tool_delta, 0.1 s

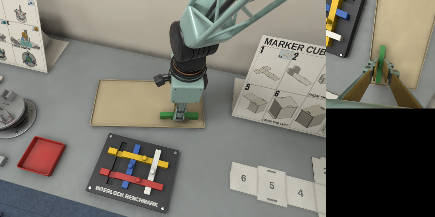R 74 645 349, 0 100 0, 1 0 100, 17. Base. Camera 688, 3 87 49, 100 -3 0

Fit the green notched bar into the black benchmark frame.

R500500497500500500483
